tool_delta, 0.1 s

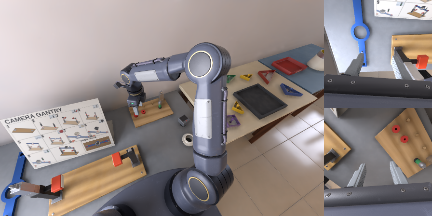R -124 553 440, 0 100 0, 19 0 98, 52. L -627 497 101, 0 100 0, 96 -1 29, 62. Base. Camera 759, 0 78 63, 100 0 0

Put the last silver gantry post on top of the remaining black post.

R483557513499500509500 L500500500500500500500 B500500500
